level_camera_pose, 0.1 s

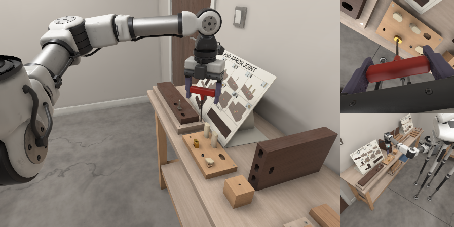R 100 298 595, 0 100 1, 89 0 -45, 83. Base. Camera 507, -1 52 86, 100 2 0
R525574399500600501589500455083 B500500500

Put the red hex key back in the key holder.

R529575386501600500579499439070
